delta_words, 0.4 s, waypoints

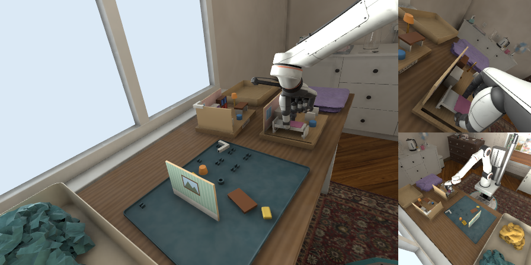R 315 412 761, 2 100 1, 61 -2 79, 25, tips 22 35 176, 22 98 178, 9 64 89, -14 61 80, -31 59 72. Base. Camera 486, -7 47 88, 99 14 0

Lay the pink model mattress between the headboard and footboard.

R right 1 down 13 tipaway 0 close 15t501517496i502483496m500499500r500500500l501500500 B500500500
